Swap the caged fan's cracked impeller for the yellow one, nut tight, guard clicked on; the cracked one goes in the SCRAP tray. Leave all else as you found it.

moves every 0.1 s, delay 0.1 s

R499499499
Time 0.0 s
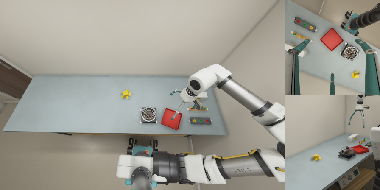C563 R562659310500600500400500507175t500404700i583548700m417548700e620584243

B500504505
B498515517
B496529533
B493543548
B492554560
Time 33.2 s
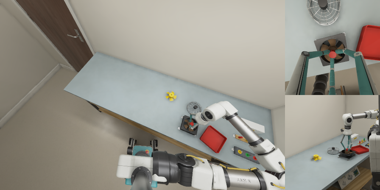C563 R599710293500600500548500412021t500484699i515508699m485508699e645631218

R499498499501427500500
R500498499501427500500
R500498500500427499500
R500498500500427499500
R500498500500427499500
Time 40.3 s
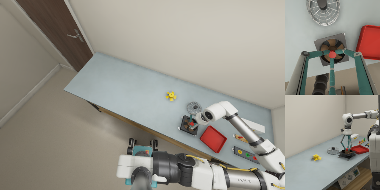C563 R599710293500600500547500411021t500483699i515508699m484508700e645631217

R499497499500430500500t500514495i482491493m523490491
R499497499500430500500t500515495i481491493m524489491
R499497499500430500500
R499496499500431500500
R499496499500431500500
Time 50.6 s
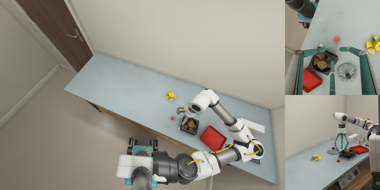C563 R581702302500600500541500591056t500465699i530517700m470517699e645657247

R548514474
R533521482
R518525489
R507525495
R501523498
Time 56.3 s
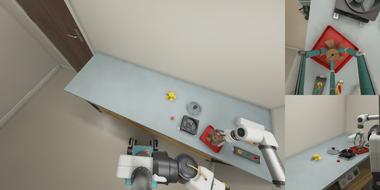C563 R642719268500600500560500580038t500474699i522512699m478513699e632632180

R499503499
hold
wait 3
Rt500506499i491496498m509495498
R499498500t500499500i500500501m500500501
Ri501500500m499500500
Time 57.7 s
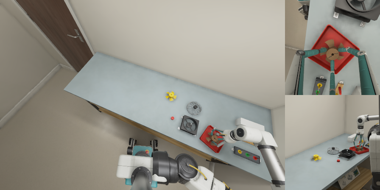C563 R642719268500600500560500580052t500467699i528516700m472516699e632632180

R493454507e502499504
R485454519500499500500
R475462532500498500500
R466475544500497500500
R460487552500497500500
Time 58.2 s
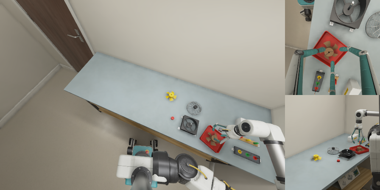C563 R639705273500600501560499580057t500465699i531517700m470518699e634632183

R457494556500497500500
R455498557500496501500
R454499558500496501500
R454499558500496500500
R454499558500496500500
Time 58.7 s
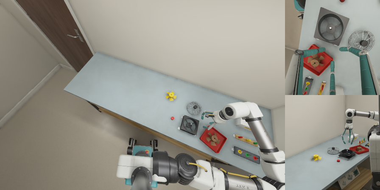C563 R621702296500600500555500583057t500465699i531517700m470518699e645639208

R454498558500496500500
R454498558501496500500
R454498558501496500500e490530580
R454498558501496500500
R454498558500495500500e480515574
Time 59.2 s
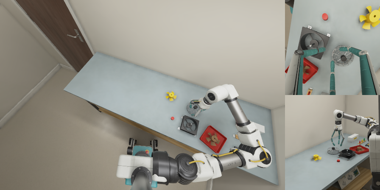C563 R603702319500600500551500586057t500465699i531517700m470518699e646655243

R454499558500495500500e477503569
R455499558501496499500e475491564
R455498558501496499500e473486559
R455498557501496499500e469484558
R456501556501496500500e467485554
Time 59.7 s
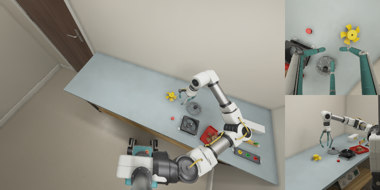C563 R585702342500600499545501589057t500465699i531517700m470518699e636656271

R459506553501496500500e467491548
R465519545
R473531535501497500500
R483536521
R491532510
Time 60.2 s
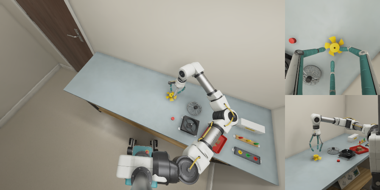C563 R572708360500600499541501591057t500465699i531517700m470518699e624653290

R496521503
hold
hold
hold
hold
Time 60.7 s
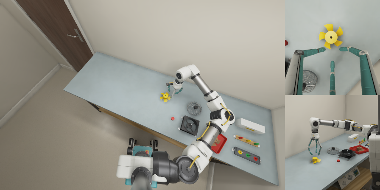C563 R570715362500600500541500591057t500465699i531517700m470518699e622657291

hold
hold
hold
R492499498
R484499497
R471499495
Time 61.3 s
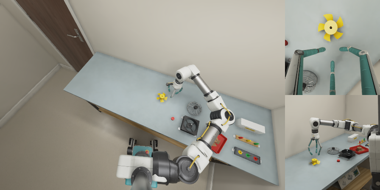C563 R570715362500600500541500591057t500465699i531517700m470518699e622657291

R461499493
R454499492
R452499491
R459498492
R468498494
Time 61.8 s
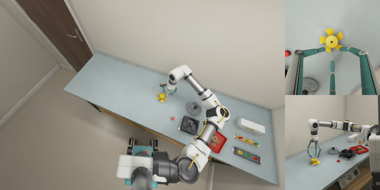C563 R556715360500600500541500591057t500465699i531517700m470518699e617658297

R481499496
R489499498
hold
hold
hold
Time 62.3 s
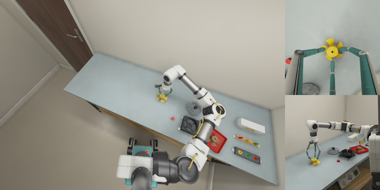C563 R548715358500600500541500591057t500465699i531517700m470518699e613658300

R499499499i499499500m501499500
R499501499i499500500m500499500
R499503499
R499506498
R499506498m500501500
R499507499
R499506499
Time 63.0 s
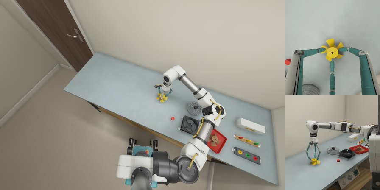C563 R548717358500600500541500591057t500465699i530517700m470517699e613659300

R499507499
R499506499
R499506499
R499504499
hold
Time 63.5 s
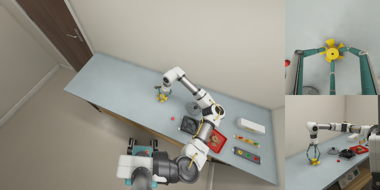C563 R548720358500600500541500591057t500465699i530517700m470518699e613660300

hold
hold
Rt500502500i497498500m502498500
Rt500504500i496497500m504497500
Rt500504500i496497500
Rt500504500i495497500m504498500
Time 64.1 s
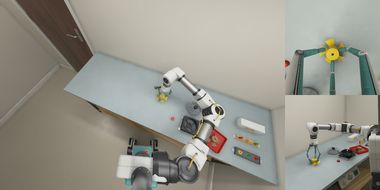C563 R548721358500600500541500591052t500467699i527516700m472516699e613661299

Rt500504500i495498500m504498500
Rt500504500i495498500m504498500
Rt500504500i495497500m504498500
Rt500501500i498498499m502499499
Rt500504499i493496498m507496498
Rt500509498i488493496m512493496
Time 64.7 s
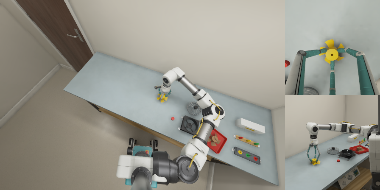C563 R548721358500600500541500591041t500472699i522513700m476514700e613661299

R499497499t500511497i485492495m514492496
R499490499m514492496
R499479499
R499464499
R500451498e500476502
R506445491e506465496
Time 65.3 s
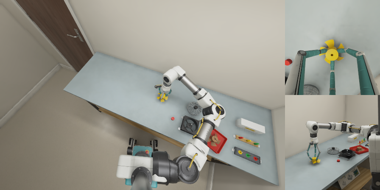C563 R548716358500600500541500591038t500474699i521512699m477513699e613659300

R512446481e515464487
R523460467e528466473
R531475456e537478462
R538488449
R541495445
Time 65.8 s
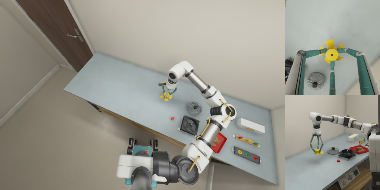C563 R553700353500600500541500591038t500474699i521512699m477513699e620646294

R542497443
R542498443
R541498442
R541499442
R541499443
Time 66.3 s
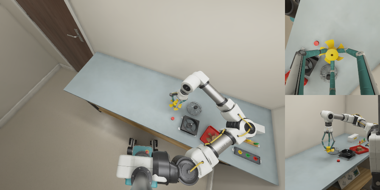C563 R571698329499600501541500591038t500474699i521512699m477513699e636646272

R542499443
R542499443
R541499443
R540500445
R536502449
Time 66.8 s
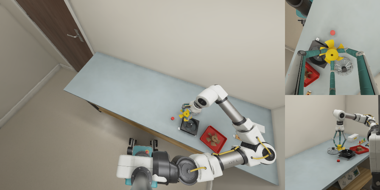C563 R588698307499600500541500591038t500474699i521512699m477513699e646648244

R527507461
R517511474
R508510487i486494496m515492496
hold
hold
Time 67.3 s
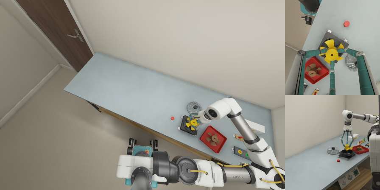C563 R599701293500600500541500591038t500474699i521512699m477513699e647648222

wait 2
R498499499
R497500500
hold
R497501500
R498501500
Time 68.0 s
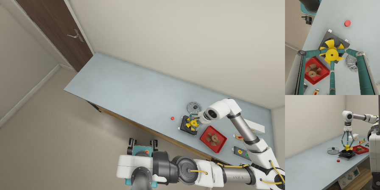C563 R599702293500600500541500591038t500474699i520513699m477513699e647648221

R498503500
R498504499
R498506499
R499506499
R499506499
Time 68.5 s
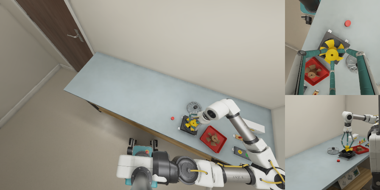C563 R599704293500600500541500591038t500474699i520513699m477513699e647648221

R499506499
R499506499
R499506499
R499506499i487492496
R499506499
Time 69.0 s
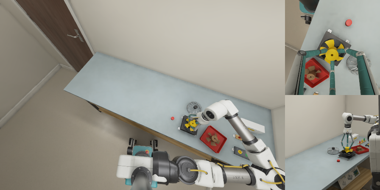C563 R599707293500600500541500591038t500474699i520513699m477513699e647649221

R499506499
R499505500
R498506500
R498506499
R498506499
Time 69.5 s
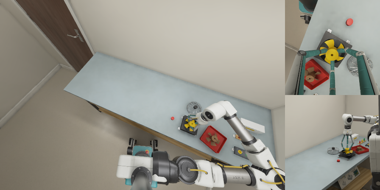C563 R599710293500600500541500591038t500474699i521512699m477513699e647649220

R499506499
R499505499
R499506499
R499506499
R499506499
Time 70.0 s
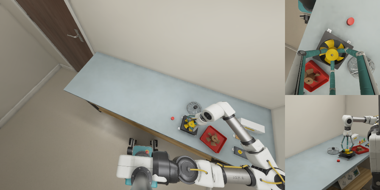C563 R599713293500600500541500591038t500474699i521512699m477513699e647649220

R499506499
R498504499
R499498499i486494496m515492495
hold
hold
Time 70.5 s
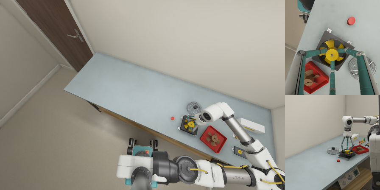C563 R599715293500600500541500591038t500474699i521512699m477513699e647649220

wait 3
Rt499508498i487494496m514492496
Rt500504499i494497498m507496498
R498498499t500499500i500500501m499500500
Ri501500500m499501500
Rt500498500i501501500m499501500
Rt500498500i502501499m499501500
R499497500t500497500i503502500m498501500
R499490500t500496500i506503500m496502500
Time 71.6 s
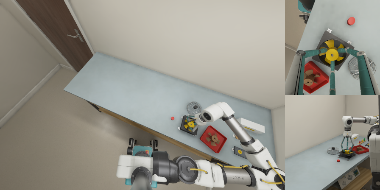C563 R599714293500600500541500591044t500471699i523514699m475515699e647649219

R498481500
R493471502t500498501
R484466506
R470471513
R456480520
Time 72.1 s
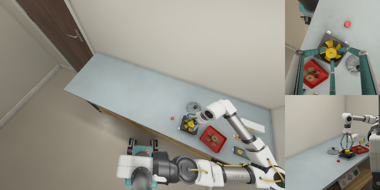C563 R597707294500600500541500591053t500467700i529517699m471517699e647649223

R445489526
R440497528
R441507527e487504570
R447519524
R461533517
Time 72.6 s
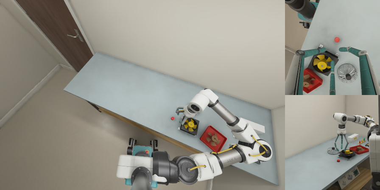C563 R576704304500600499541501591053t500467700i529517699m471517699e645650250

R475544510
R487544504
R494536501
R497522499
hold
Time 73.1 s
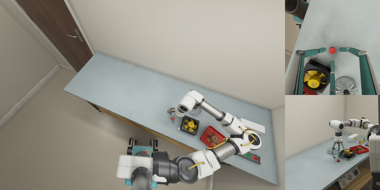C563 R568719308500600499541501591054t500467700i529517699m471517699e642654260

R499503499
hold
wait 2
R499499499t500503500i498498500m502499500
R499501499t500505500i496497500m504497500
R499504499t500505500
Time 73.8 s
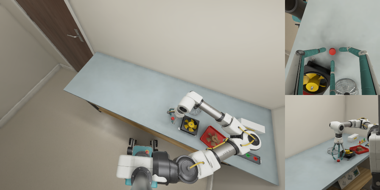C563 R568721308500600500541500591053t500468700i529517699m472517699e642655260

R499506499t500504500i496498500m504497500
R499506499t500503499i497498499
R499506499t500501500i499500500m500500501
R499506499t500502500i498499500m502499500
R499507499t500506499i493496499m507496498
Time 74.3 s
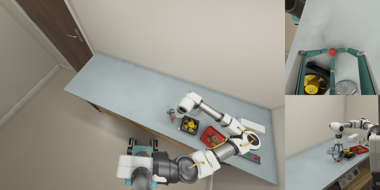C563 R568723308500600500541500591040t500474699i523513699m477513699e642656260

R499507499t500499500i499500500m501499500
R499506499t500498500
R499504499m497502501
hold
hold
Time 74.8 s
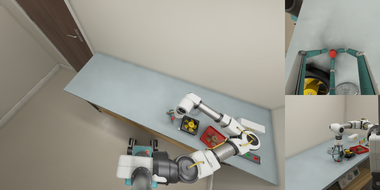C563 R568726308500600500541501591038t500474699i522513699m478512700e642657259

hold
Rt500501500i500499500m502499500
Rt500504500i497498500m504498500
Rm504498500
Rt500504500i496498500m504498500
Rt500504500i497498500m504497500
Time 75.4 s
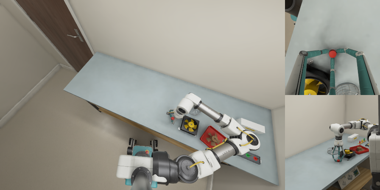C563 R568726308500600500541500591032t500478699i520511699m481511699e642657259

Rt500504500i497498500m504497500
Rt500504500i497498500m504497500
Rt500499500i496498500m501500500
Rt500503499i496498499m505497498
Rt500508498i491495497m510494496
Rt500512496i488493495m514492494
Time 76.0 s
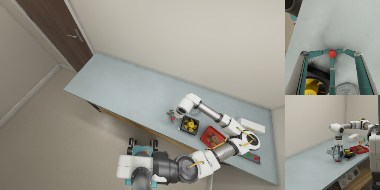C563 R568726308500600500541500591023t500481699i516509699m485508699e642657259

R499492499i488493495
R499483499m513492495
R499468500
R499454499m512491495
R504445497e502483496
